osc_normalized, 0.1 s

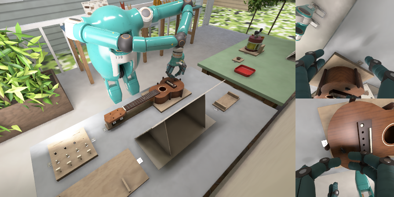R 411 221 90, 3 -6 -100, -5 -100 6, 13, tips 0 -16 129, 12 14 131, -12 14 131. L 332 306 59, 18 -21 -96, 77 64 0, 89, tips 0 54 145, 12 -53 147, -12 -53 147. Base. Camera 1004 -347 646, -63 37 -68, 54 84 -3

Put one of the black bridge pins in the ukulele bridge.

[0.004, -0.004, -0.038, 0.000, 0.000, 0.000, 0.80, 0.000, 0.000, 0.000, 0.000, 0.000, 0.000, 0.000, 0.000, 0.000, 0.000, 0.000, 0.000, 0.000, 0.000, 0.000, -0.42, 0.000, 0.000, 0.000, 0.000, 0.000, 0.000, 0.000, 0.000, 0.000, 0.000, 0.000, 0.000]
